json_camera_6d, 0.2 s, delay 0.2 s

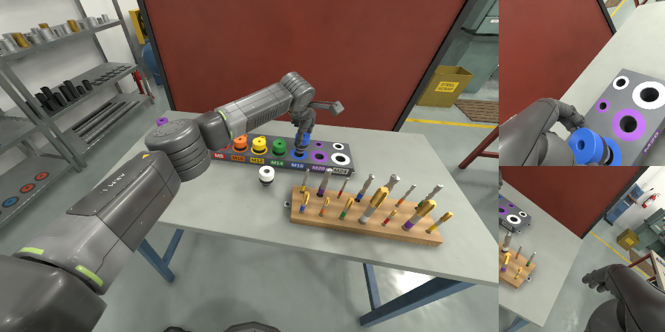R 567 50 193, 1 71 70, 24 -69 69, 96, tips 15 -12 123, 21 106 124, 4 106 125, -13 107 122, -28 104 102. L 179 -96 688, 1 72 69, -51 60 -62, 40, tips 16 -18 124, 24 -73 125, 6 -73 125, -10 -42 56, -22 -41 51. Base. Head 14 42. Camera 532, -1 -71 -70
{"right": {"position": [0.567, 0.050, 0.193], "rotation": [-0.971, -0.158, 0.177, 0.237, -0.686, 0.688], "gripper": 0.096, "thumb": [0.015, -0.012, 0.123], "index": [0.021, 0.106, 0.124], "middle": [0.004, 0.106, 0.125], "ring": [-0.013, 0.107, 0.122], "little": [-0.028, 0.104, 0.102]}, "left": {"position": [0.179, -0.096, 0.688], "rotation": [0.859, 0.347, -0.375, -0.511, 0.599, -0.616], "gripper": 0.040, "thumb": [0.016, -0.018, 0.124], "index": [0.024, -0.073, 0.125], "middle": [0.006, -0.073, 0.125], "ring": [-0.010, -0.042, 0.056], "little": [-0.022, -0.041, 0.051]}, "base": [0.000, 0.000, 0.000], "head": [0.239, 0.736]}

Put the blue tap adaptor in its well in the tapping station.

{"right": {"position": [0.566, 0.050, 0.192], "rotation": [-0.971, -0.158, 0.177, 0.237, -0.686, 0.687], "gripper": 0.096, "thumb": [0.015, -0.012, 0.123], "index": [0.021, 0.106, 0.124], "middle": [0.004, 0.106, 0.125], "ring": [-0.013, 0.107, 0.122], "little": [-0.028, 0.104, 0.102]}, "left": {"position": [0.178, -0.094, 0.689], "rotation": [0.860, 0.348, -0.374, -0.511, 0.605, -0.611], "gripper": 0.025, "thumb": [0.017, -0.047, 0.116], "index": [0.022, -0.059, 0.122], "middle": [0.005, -0.059, 0.121], "ring": [-0.011, -0.042, 0.056], "little": [-0.021, -0.041, 0.051]}, "base": [0.000, 0.000, 0.000], "head": [0.239, 0.736]}
